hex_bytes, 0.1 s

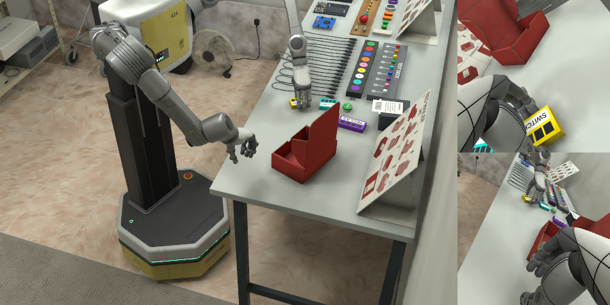R -20 1263 1388, 0 100 0, 66 0 75, 32, tips 15 27 134, 24 74 136, 6 75 135, -11 75 131. L 226 1398 1861, 0 100 0, -16 0 99, 49, tips 13 -18 134, 25 -83 136, 6 -83 135, -11 -84 132. Base. Camera 2240, -3 67 74, 100 4 0

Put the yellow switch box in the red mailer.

800800800800800800B138008008008008008008008008008008008008008008008008008009798037F280080081680080081680080081C800800800800
